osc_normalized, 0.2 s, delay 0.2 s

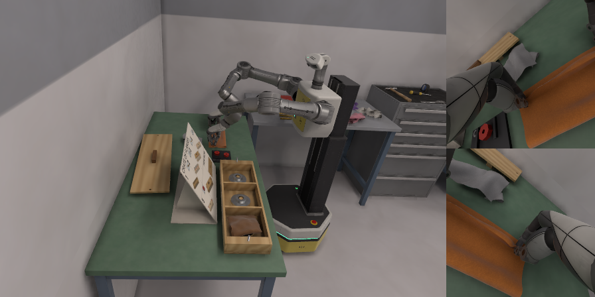R 652 -115 18, 1 0 -100, 100 -9 1, 0, tips 18 44 132, 18 58 133, 7 48 68, -11 46 60. L 668 83 20, 0 0 -100, -100 7 0, 0, tips 17 -41 135, 18 -57 136, 7 -48 68, -11 -47 60. Base. Camera 814 1566 866, -12 -85 -51, -99 10 7

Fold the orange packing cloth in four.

[0.006, 0.000, -0.002, 0.000, 0.000, 0.000, 1.00, -0.012, -0.100, 0.044, -0.015, 0.090, 0.043, 0.000, -0.006, 0.020, 0.000, -0.013, 0.025, 0.009, -0.001, 0.000, 0.000, 0.000, 0.000, 0.99, -0.016, 0.125, 0.049, -0.028, -0.132, 0.059, 0.000, 0.006, 0.032, 0.000, 0.010, 0.022, 0.000, 0.000, 0.000]
